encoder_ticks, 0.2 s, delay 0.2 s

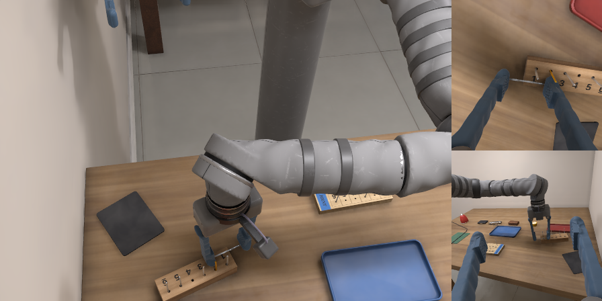R joints 29 31 -36 126 -100 55 -51, 399 69 294, 2 100 -7, 100 -2 2, 124. L joints 34 68 -41 106 107 -109 -29, 450 435 42, 0 0 -100, 100 -6 0, 52. Camera 638 745 818, -30 -51 -80, -87 50 1
2378,2395,1640,3484,905,2677,1465,124,2434,2825,1580,3258,3261,803,1722,52

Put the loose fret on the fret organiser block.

2378,2395,1640,3484,905,2677,1465,124,2431,2824,1580,3258,3254,809,1720,67
